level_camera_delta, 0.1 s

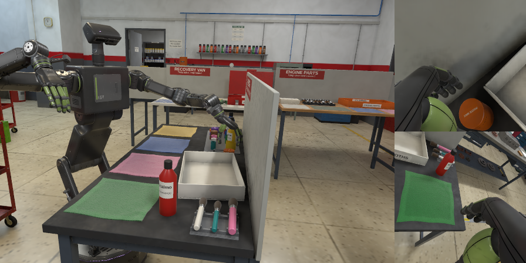R -500 178 964, 0 100 0, 78 0 -62, 96, tips 15 -12 123, 21 106 124, 4 106 125, -13 107 122, -28 104 102. L 171 384 1266, 0 100 -1, -97 1 25, 73, tips 15 -3 124, 21 -91 126, 4 -90 125, -12 -91 122, -27 -91 109. Base. Camera 481, 1 25 97, 100 -4 0

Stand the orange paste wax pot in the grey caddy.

R500500500500500500500 L501508501500500500500t500500500i500500500m500500500r500500500l500498499 B500500500
